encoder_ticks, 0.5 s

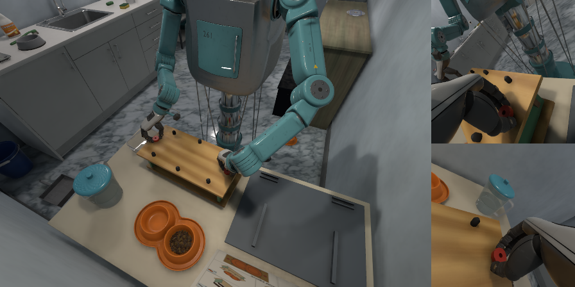R joints 22 12 -47 94 -15 -92 80, 443 -132 144, 1 -1 -100, 82 -58 1, 20, tips 14 27 124, 22 63 126, 3 62 125. L joints 47 35 -61 63 96 -80 -102, 422 228 144, 0 0 -100, 44 90 0, 20, tips 15 -28 124, 21 -63 125, 5 -65 125. Torso joints 460. Base. Camera 789 424 787, -54 -37 -76, -53 85 -3
2296,2184,1508,3114,1882,996,2953,20,14,27,124,22,63,126,3,62,125,2588,2449,1357,2765,3136,1139,893,20,15,-28,124,21,-63,125,5,-65,125,460,0,0,2048

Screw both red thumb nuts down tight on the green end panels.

2298,2181,1507,3114,1881,993,2952,6,17,49,117,20,49,121,4,56,123,2589,2448,1358,2765,3136,1139,893,5,14,-49,117,20,-51,121,5,-58,122,460,0,0,2048
